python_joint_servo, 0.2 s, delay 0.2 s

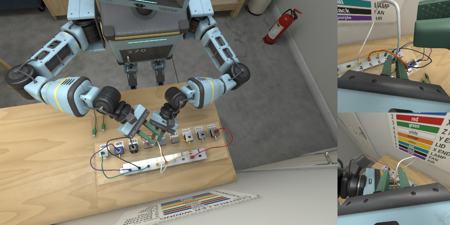R joints 122 41 -85 108 76 -45 28, 573 -44 1192, 58 63 -52, 75 -66 4, 24. L joints 105 24 -80 105 48 -60 59, 572 -41 1087, 63 -50 -59, -55 -83 12, 13. Torso joints 454. Base. Camera 706 -73 1847, -31 14 -94, 19 98 9
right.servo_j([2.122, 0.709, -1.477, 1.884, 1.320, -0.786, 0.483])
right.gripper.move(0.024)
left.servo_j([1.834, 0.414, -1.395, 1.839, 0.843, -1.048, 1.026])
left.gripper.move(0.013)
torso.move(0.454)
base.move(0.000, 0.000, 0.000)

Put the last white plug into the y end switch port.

right.servo_j([2.197, 0.869, -1.510, 2.025, 1.509, -0.929, 0.000])
left.servo_j([1.795, 0.339, -1.508, 1.896, 0.679, -1.447, 1.430])
left.gripper.move(0.000)
